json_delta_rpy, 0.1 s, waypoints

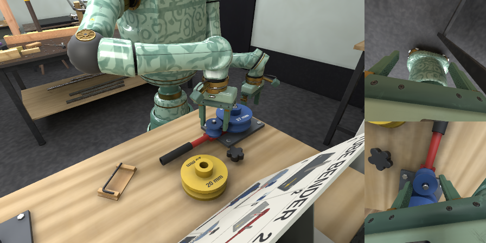R 444 -225 878, 0 1 -100, -96 -30 0, 62. L 395 114 754, 0 0 -100, 0 -100 0, 110. Base. Camera 739 -648 1252, -58 57 -58, 73 68 -6

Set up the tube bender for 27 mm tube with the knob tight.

{"right": {"position": {"x": 0.4, "y": -0.5, "z": 13.5}, "rotation": {"roll": -0.5, "pitch": 0.1, "yaw": 0.0}}, "left": {"position": {"x": -0.2, "y": 0.0, "z": 0.8}}, "base": {"forward": 0.1, "left": 0.6, "turn_left": 0.0}}
